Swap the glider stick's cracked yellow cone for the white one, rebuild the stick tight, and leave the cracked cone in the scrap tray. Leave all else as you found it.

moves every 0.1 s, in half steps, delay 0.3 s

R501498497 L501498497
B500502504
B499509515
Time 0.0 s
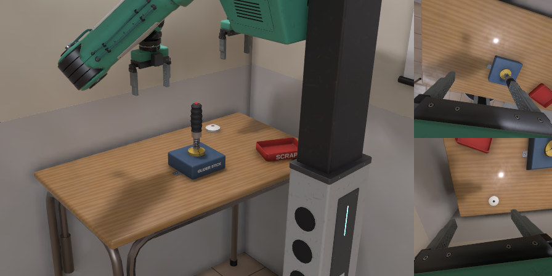C524 R524650750500600499427500431110e604616709 L456653665500600500573501569110e427606577

B498518530
B497527544
B496534556
B495539565
B495542570
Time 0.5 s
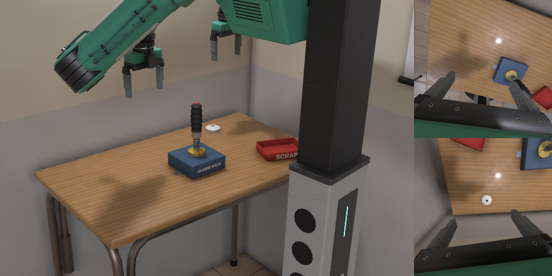C524 R512650745500600499432499427110e597616708 L449652656499600499568501573110e425606569

B495543572
B494543573
B494540568
B495537561
B497529549
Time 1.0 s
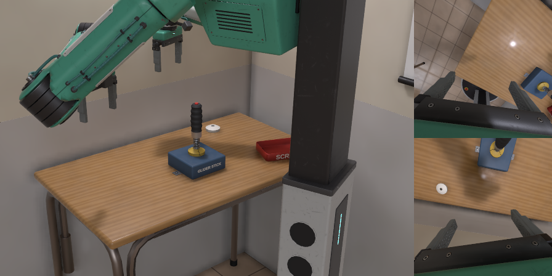C524 R461650710500600499452500412110e555616698 L423653608500600499548501588110e422606521

B498522537
B499513523
hold
hold
hold
